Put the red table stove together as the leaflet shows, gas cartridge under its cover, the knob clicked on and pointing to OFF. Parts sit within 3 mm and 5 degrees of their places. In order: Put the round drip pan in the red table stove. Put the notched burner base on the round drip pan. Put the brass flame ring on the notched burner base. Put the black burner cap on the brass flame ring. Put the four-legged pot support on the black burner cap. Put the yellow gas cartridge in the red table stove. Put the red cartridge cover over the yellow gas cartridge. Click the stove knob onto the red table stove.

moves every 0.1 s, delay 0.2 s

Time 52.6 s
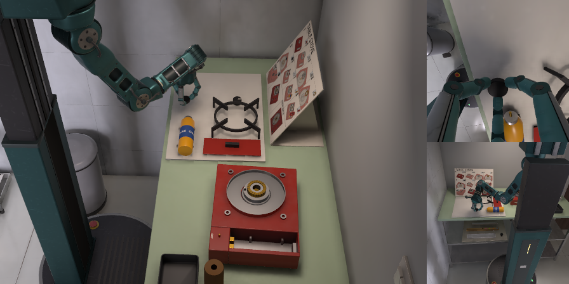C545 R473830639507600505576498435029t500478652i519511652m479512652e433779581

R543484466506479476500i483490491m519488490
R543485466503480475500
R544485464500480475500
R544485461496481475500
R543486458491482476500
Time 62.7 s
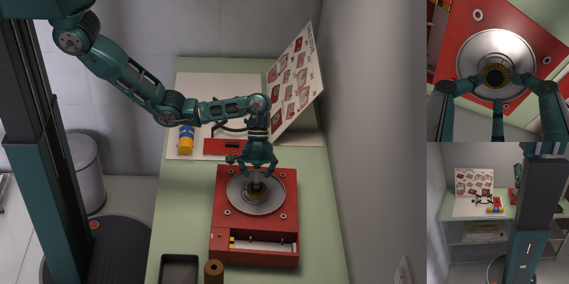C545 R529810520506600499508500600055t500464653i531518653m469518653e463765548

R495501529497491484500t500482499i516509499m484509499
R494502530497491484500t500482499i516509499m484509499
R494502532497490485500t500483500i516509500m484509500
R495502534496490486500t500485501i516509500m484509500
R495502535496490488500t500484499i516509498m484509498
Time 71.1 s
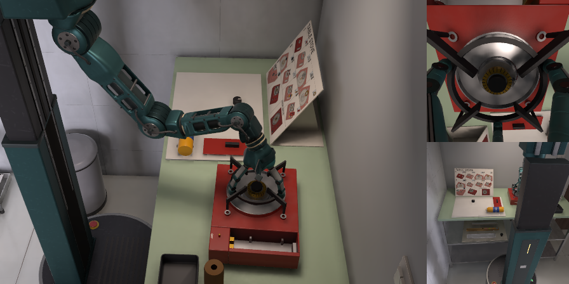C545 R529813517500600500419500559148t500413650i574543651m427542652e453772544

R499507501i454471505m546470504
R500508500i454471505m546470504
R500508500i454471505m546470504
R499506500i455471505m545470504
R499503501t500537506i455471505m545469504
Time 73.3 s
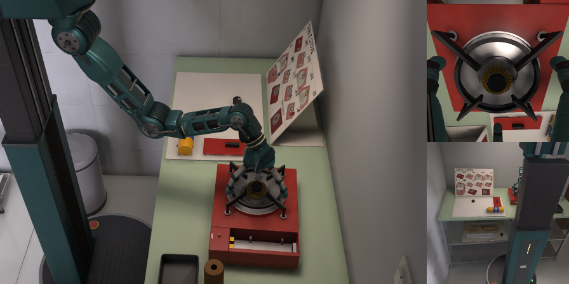C545 R529812518500600500418500558148t500404646i584548645m417548646e453772544

hold
hold
R491497511499502492500t500506504i495497504m505497504
R480493523498504483500t500511507i490494507m510494507
R469490535498506477500t500512506i489494506m510494506
R463488541498507474500t500510503i489493503m511494503
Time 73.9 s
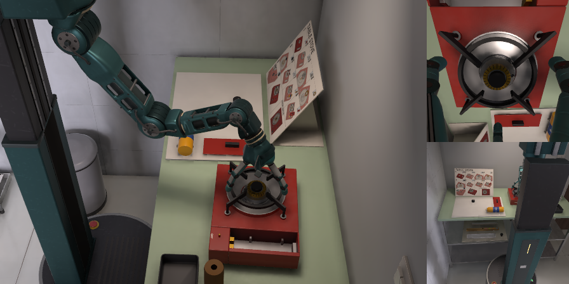C545 R529809519504600499419504559148t500406647i582547647m418547647e451774545

R461489545500507475500t500507501i490494501m510494501
R461491545502507479500t500504500i490494500m510494500
R462494545506507487500t500503500i490494500m510494500
R463497545509506494500t500505500i490494500m510494500
R464500545510505499500t500510500i490494500m511494500
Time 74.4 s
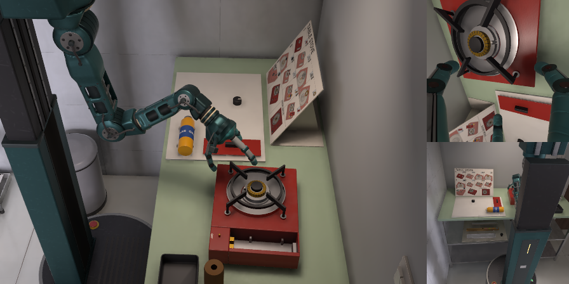C545 R511804540544589494436536567135t500421653i564537653m435537652e415788556

R463502545511505501500t500510500i490494500m511494500
R463504545511506502500t500510500i490494500m510494500
R463508546510506503500t500508500i496498500m504497500
R464513545507506503500t500509500i496498500m504497500
R465518544504506502500t500509500i496498500m503498500
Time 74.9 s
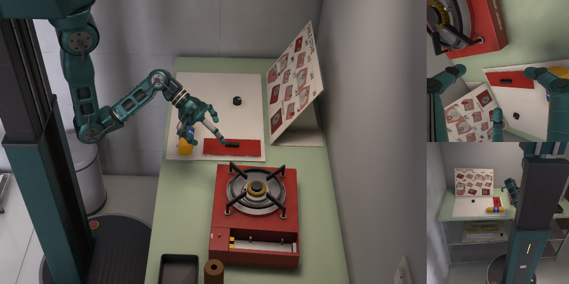C545 R492803564549587504446527580102t500434653i549528653m451528652e400788554

R466523542501507502500t500510500
R469526540499507503500t500502500i494497500m506497500
R475528535498506503500t500512498i481489496m520489496
R483528528498505502500t500503500i501500500m499500500
R494526516499503501500
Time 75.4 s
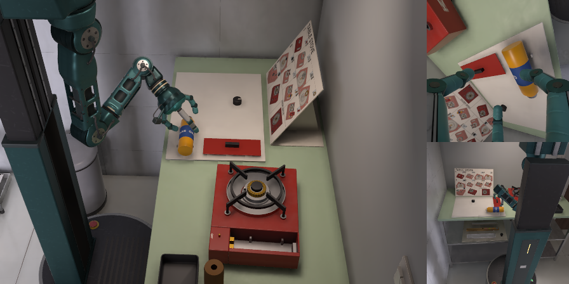C545 R474813586547588502456522587085t500447653i543525653m457525652e401788551

R502522507500502501500
R504513502t500499500m496502500
R502505501500500501500
hold
hold
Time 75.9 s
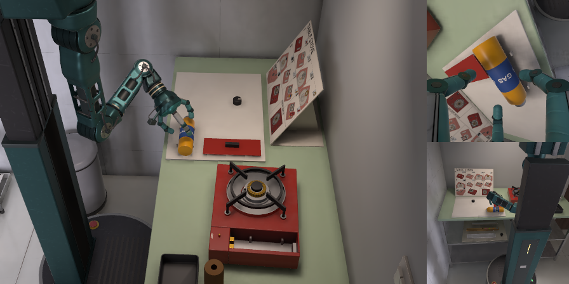C545 R471825594546589497461523589083t500450653i543525653m457525652e405788556

R504509499
R508518499
R509519499
R508515500
R504509500
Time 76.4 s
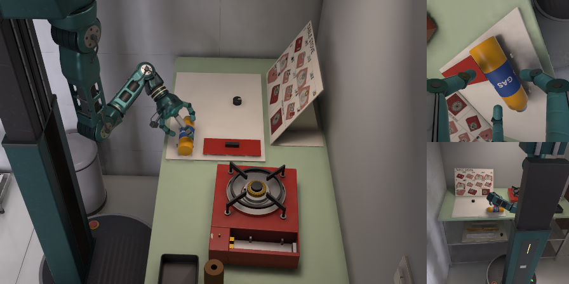C545 R473829594545589497460523589084t500450653i544525653m457525652e405788556

hold
hold
hold
Rt500503500i498499500m502499500
Rt500509500i493496500m507496500
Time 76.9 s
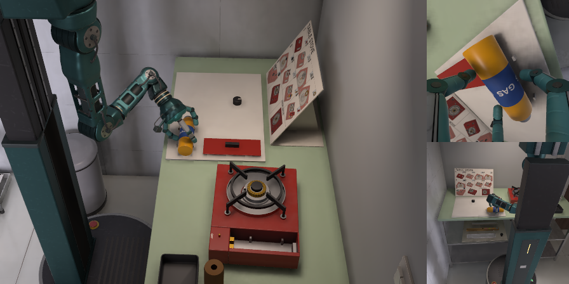C545 R475833594545589498460523589084t500450653i544525653m457525652e405788557

Rt500512500i490494500m510494500
Rt500512500i490494500m510494500
Rt500512500i497498500m510494500
Rt500503499i495497499m503498499
Rt500508497i487493496m509495497
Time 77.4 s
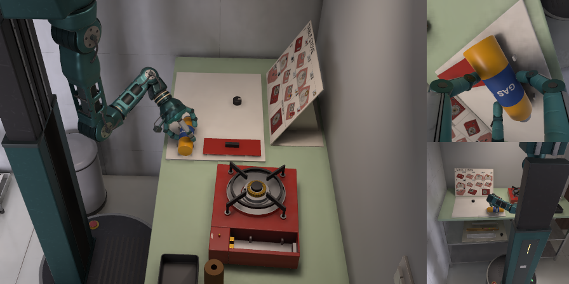C545 R475833594545589497460523589066t500460653i538522653m465520653e405788557

R500501500t500513495i479488493m516491494
Rt500514495i477487493m517490494
hold
hold
R501487501505503500500t500510497
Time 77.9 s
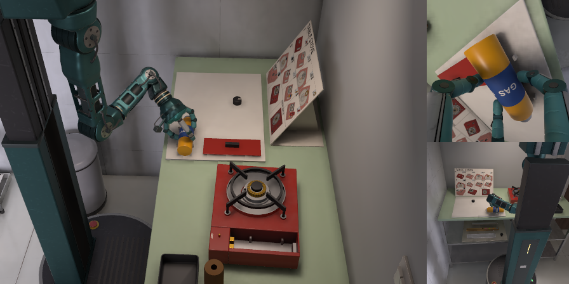C545 R475833594545589498460523589059t500466651i539522653m470517651e405788557

R506474502511508499500
R520473504518514498500
R532480504524518499500
R539485504527520500500
R541488504527520501500
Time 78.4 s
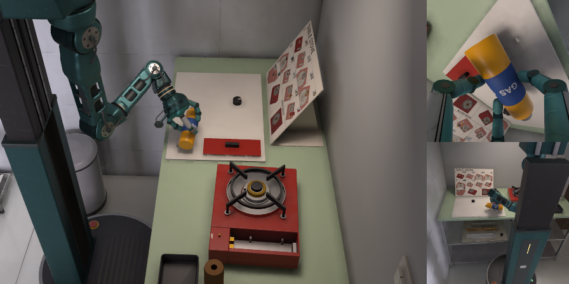C545 R481825596547588508474505596056t500468651i539523653m473516650e406788558

R540488503526519503500
R540488501526519504500
R540488496526521504500
R539488491525521505500
R538487485524522506500
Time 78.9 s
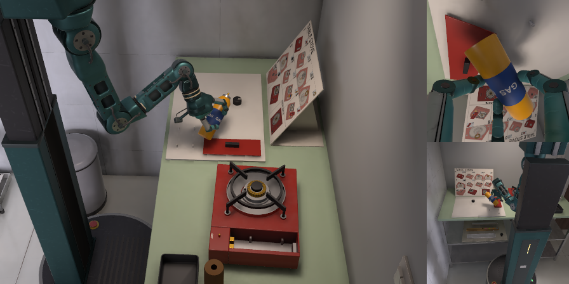C545 R502818597551580532511457590056t500468650i539523653m473516650e418787564

R537486479524523507500
R536485471522524507500
R534485464521525507500
R532485458520526506500
R531485452519526506500
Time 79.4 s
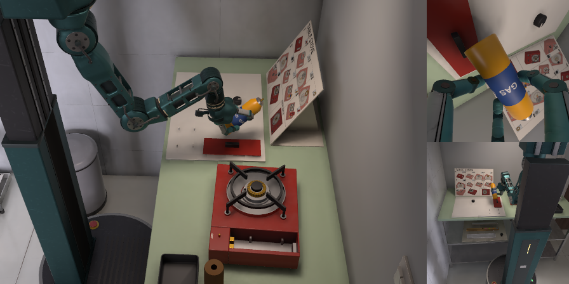C545 R523811586559569541549429550056t500468650i539523653m473516650e435783562

R529484449518526505500
R526484449518527505500
R523484451519527505500
R522483451520526504500
R519483453521526503500
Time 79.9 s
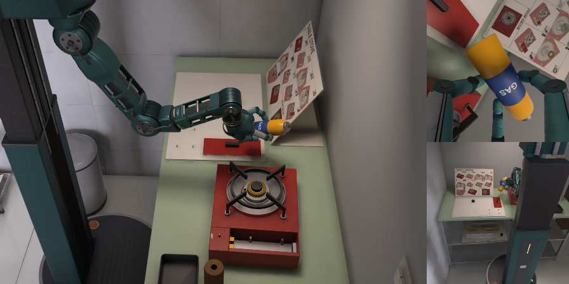C545 R538803560571563532568426494056t500468650i539523653m473516650e447777551

R517482454522525502500
R515482455522525502500
R514482455522525502500
R512483458523524502500
R510483458523523503500
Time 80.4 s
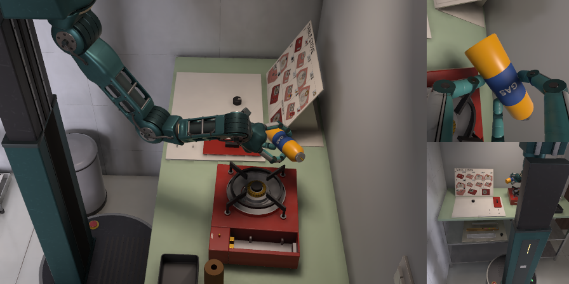C545 R548794535580556519554444437056t500468650i539523653m473516650e453771538

R508485459523523505500
R506486460523523507500
R504487462522523508500
R503489463521523510500
R502490464520524511500
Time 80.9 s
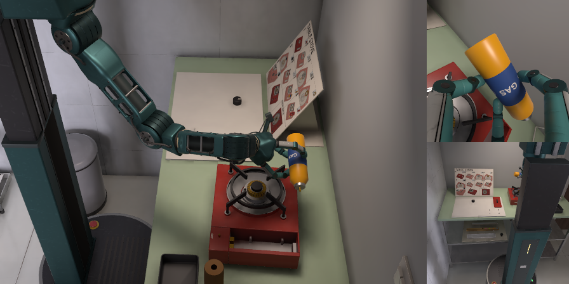C545 R553786512581559508522483404056t500468650i539523653m473516650e455765526

R501491465519525512500
R500492466517525512500
R499492467516526513500
R498493468515527514500
R498494469513527514500
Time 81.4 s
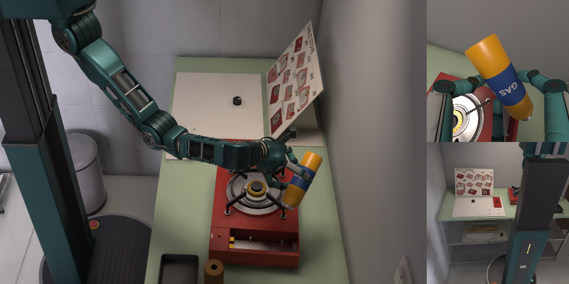C545 R553782493567574498477518404056t500468650i539523653m473516650e458757517

R497495470511528513500
R497495471509528513500
R497495473507526512500
R498495477505524510500
R498497482503519508500
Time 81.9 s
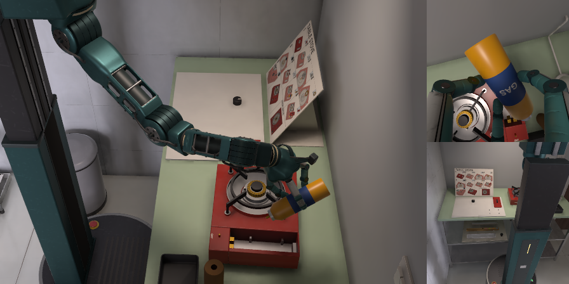C545 R551780476543590488429525434056t500468650i539523653m473516650e462748512

R498497487502514506500
R499498493500508503500
hold
hold
hold
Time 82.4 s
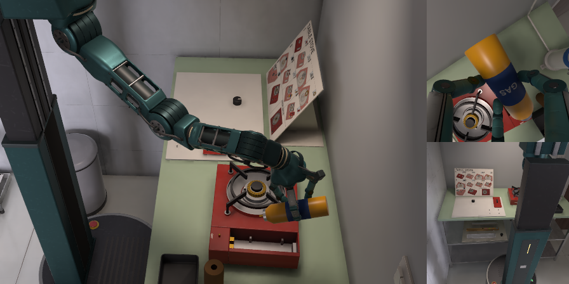C545 R550779469528594483412519457056t500468650i539523653m473516650e466741510

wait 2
R499503500e500503500
R499510500e500510499
R500518500e500517500
R500524500e500521500
R500522500e500520500
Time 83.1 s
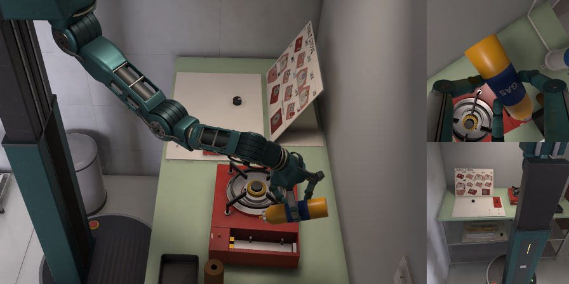C545 R550781469529594483412519457056t500468650i539523653m473516650e466743510

R500519500e500519500
R500517500e501519500
R499517501e501519500
R499516500e500518500
R500516500e501517500
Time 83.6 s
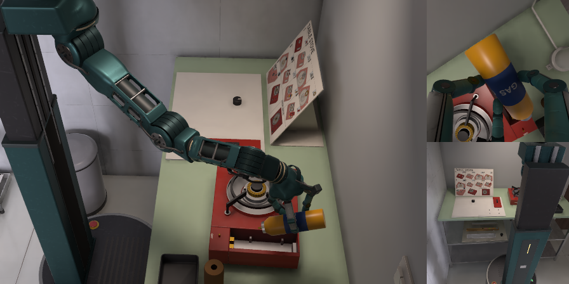C545 R550793469529594483412519457056t500468650i539523653m473516650e466754510

R500517500e501518500
R500518501e501519500
R500516500e501518500
R500509500e501515499
hold
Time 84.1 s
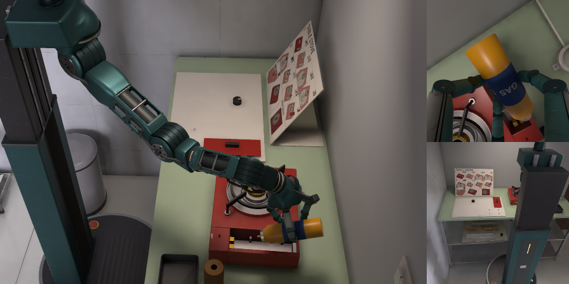C545 R550803469529594483412519457056t500468650i539523653m473516650e466763510

hold
hold
R499501501
hold
R494501504502500504500
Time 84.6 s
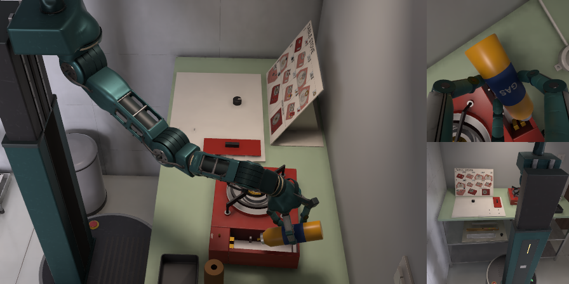C545 R550805469529594483412519457056t500468650i539523653m473516650e466767510

R481502511506500511500
R471505516510501517500
R467510518511501519500
R473515516510500517500
R483521510506500511500
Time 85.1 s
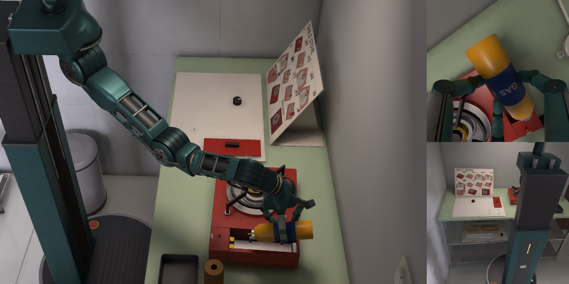C545 R543807473515598490410510458056t500468650i539523653m473516650e467766510

R493518504
R498510501
R500501500500500500500
hold
hold
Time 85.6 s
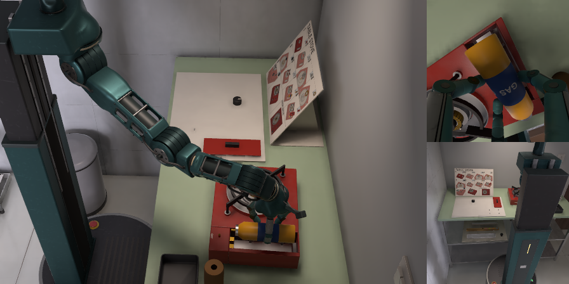C545 R534816478499600500409499459056t500468650i539523653m473516650e467766510

R500505501
R500511501
R499514501
R499513500
R500511500
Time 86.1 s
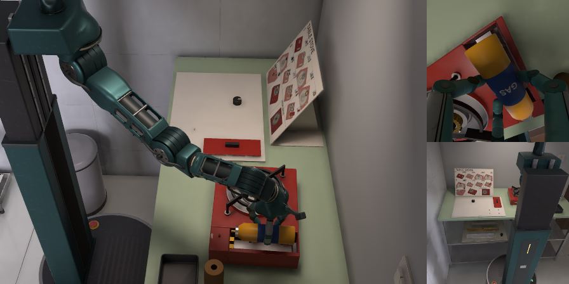C545 R534818478498600500409499459056t500468650i540523653m473516650e467767510

R500509500
R500505500
hold
hold
hold
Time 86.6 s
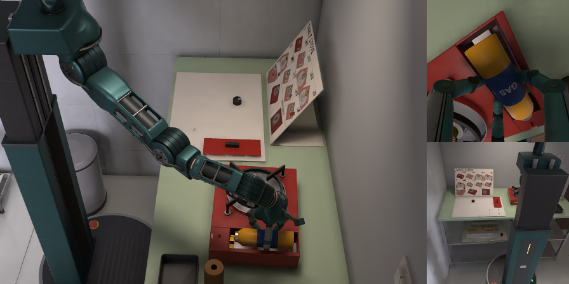C545 R534824478498600500409499459056t500468650i540523653m473516650e466767510

R500499500t500506498i478487494m509495497
R501498500t500498500i487492497m501500500
R501493500t500490502i496498499m491505502
R501486500t500487502i500500499m488507502
R500483500t500488501m488507501
R499484500t500494500m494504500
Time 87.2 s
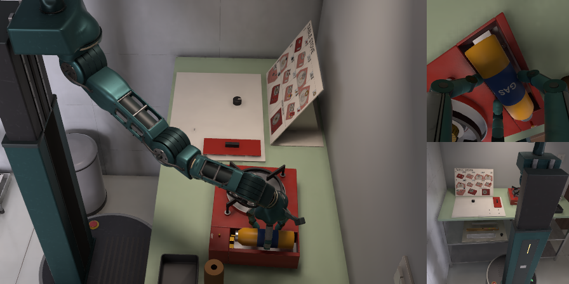C545 R535822478499600500409499459063t500462652i538522653m468518652e466767510

R499491500t500499500m498501500
R500497500
hold
hold
R498495509498500495500t500505500i495497500m505497500
R496490518496500490500t500511500i491495500m510494500
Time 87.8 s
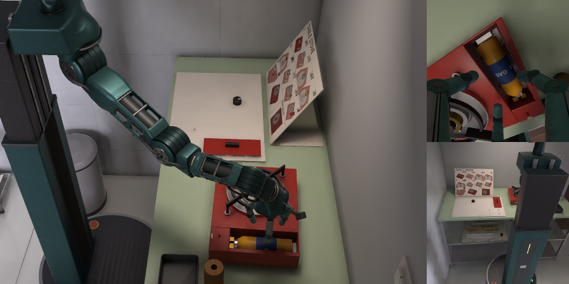C545 R535817478499600500409499459075t500454652i540523652m460523652e467766510

R494489523496499489500t500512500i490494500m510494500
R493486526495499487500t500512500i490494500m511494500
R492483532494500484500t500512500i490494500m511494500
R490482538494500481500t500504500i493496500m507496500
R489480545494499480500t500505499i494497499m506496498
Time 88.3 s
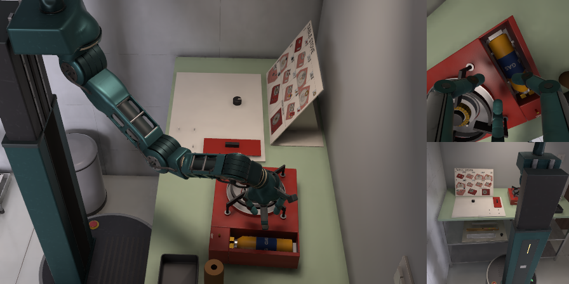C545 R533811486515599494410511458050t500467652i530517652m471517653e459783518

R487478552494499480500t500503500i498499500m502499500
R487480557496499483500t500502499i498499499m503499499
R488485559500498489500t500506498i491495497m509495497
R488491559504498494500t500501501i498499501m501500501
R488495559506498498500t500503500i497498499m503498499
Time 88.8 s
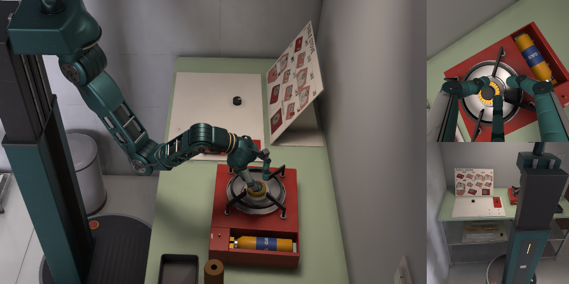C545 R528800511548586483419536455032t500476652i522513652m479512652e444802535

R488500559507497500500t500498501i503502502m496502502
R488503559507497501500
R489508559507497503500
R489512558505498506500
R489518557503498509500
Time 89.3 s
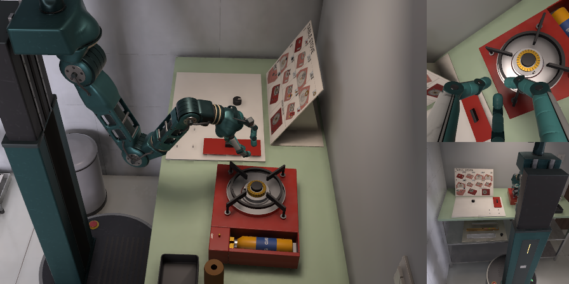C545 R522798543553585493423545455028t500477652i519511652m481511652e437808549

R490523556502499511500
R491528553501499513500
R491530550499499514500
R493534540499499512500
R495537527500500507500
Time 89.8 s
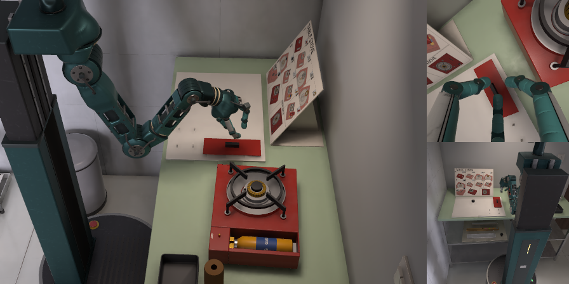C545 R516809573538593499417534456030t500477652i520512653m480512653e435809560

R497535514500500504500
R498529504
R500518500
R500508499
hold
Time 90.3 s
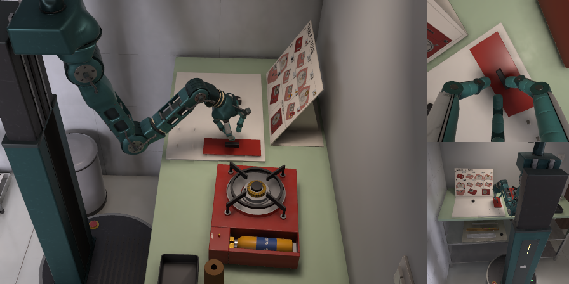C545 R514827586525597498413521455030t500477652i520512653m480512653e431810564

hold
R500509500
R499517500
R499519500
R499514500501500499500
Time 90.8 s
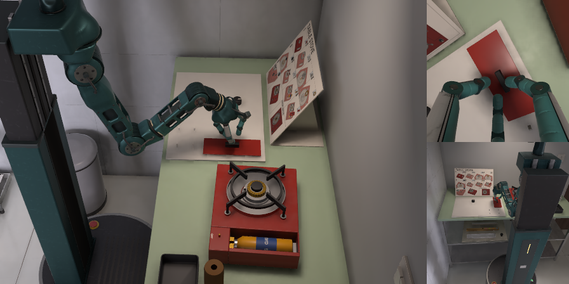C545 R514830586525597498414522455030t500477652i520512653m480512653e429811563

R500508500
hold
hold
hold
hold
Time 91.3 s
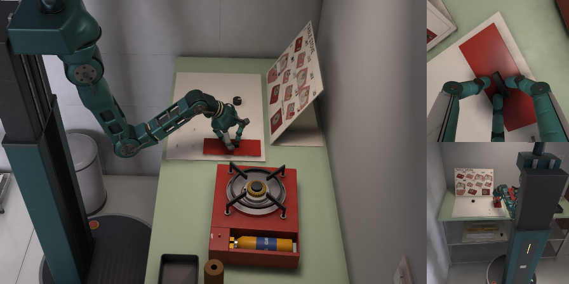C545 R514836586526597499414523455029t500477652i520512653m480511652e425812562

Rt500505500i495497500m504497500
Rt500510500i490494500m509495500
Rt500511500m509495500
Rt500502498i495497496m505497497
Rt500505495i488493491m510494492
Rt500511492i481489486m517490487
Rt500512493i480488487m517490488
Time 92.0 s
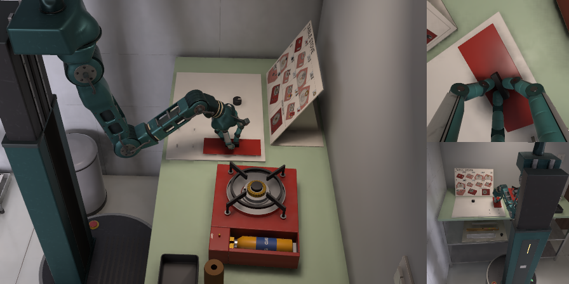C545 R514836586526597499414523455016t500484652i515509653m487508652e425812562

hold
Rt500509495i479488486
Ri478487486
Rm514492490
R500489500
R500470500
